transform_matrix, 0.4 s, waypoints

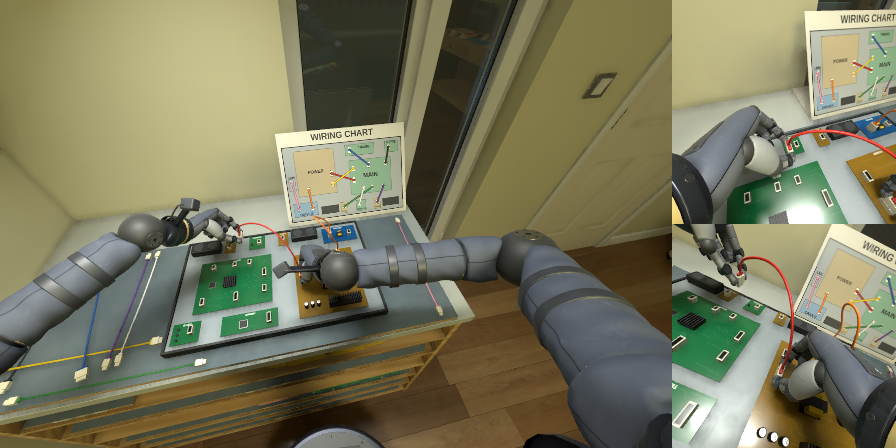R 503 37 64, 6 31 -95, 99 8 9, 6, tips 17 33 124, 15 63 125, 6 45 63, -10 43 56, -22 42 51. L 608 201 123, 5 -59 -80, -100 -9 0, 8, tips 15 -32 125, 15 -64 126, 7 -44 66, -10 -42 58, -22 -41 53. Base. Camera 128 -9 626, 70 -8 -71, -11 -99 0
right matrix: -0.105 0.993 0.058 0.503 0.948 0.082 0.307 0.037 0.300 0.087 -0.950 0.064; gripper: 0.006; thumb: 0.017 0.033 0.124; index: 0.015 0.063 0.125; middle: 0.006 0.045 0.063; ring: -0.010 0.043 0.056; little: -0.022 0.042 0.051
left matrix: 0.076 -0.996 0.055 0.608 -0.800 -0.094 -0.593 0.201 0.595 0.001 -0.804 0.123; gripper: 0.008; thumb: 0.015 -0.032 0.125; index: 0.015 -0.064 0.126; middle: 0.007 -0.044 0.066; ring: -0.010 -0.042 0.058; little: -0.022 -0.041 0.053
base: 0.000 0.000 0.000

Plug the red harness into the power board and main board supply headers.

right matrix: -0.102 0.993 0.055 0.503 0.952 0.082 0.294 0.036 0.288 0.082 -0.954 0.067; gripper: 0.010; thumb: 0.017 0.029 0.124; index: 0.015 0.066 0.125; ring: -0.010 0.043 0.057; little: -0.021 0.042 0.051
left matrix: 0.137 -0.990 -0.019 0.593 -0.842 -0.106 -0.528 0.189 0.521 0.088 -0.849 0.115; gripper: 0.000; thumb: 0.015 -0.038 0.123; index: 0.016 -0.057 0.124; middle: 0.007 -0.045 0.066; little: -0.021 -0.041 0.052
